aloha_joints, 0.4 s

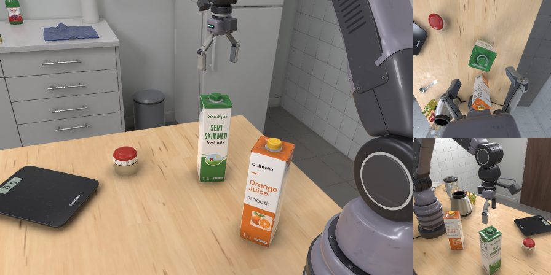R joints -9 34 86 0 61 163, 478 78 1208, -1 -1 -100, 45 -89 0, 88. Camera -237 324 1461, 82 -26 -51, -27 -96 5
[-0.164, 0.599, 1.493, -0.006, 1.060, 2.842, 0.95]

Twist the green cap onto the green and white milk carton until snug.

[-0.163, 0.579, 1.452, -0.006, 1.122, 2.841, 1.00]
